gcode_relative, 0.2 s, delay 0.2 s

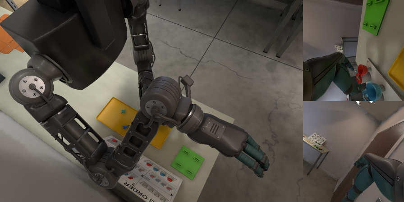R 588 -119 522, 50 1 -87, 87 0 50, 96, tips 15 -12 123, 21 106 124, 4 106 125, -13 107 122. L 391 84 94, -1 79 -61, -100 -1 1, 34, tips 15 -13 124, 15 -80 125, 6 -44 74, -10 -40 66. Base. Camera 504 -290 995, -29 35 -89, 84 53 -7

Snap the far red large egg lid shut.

T2 G91 G1 X0.0 Y0.0 Z0.0 A0.0 B0.0 C0.0 S33.7
M100 (base) -54.2 0.5 0.0
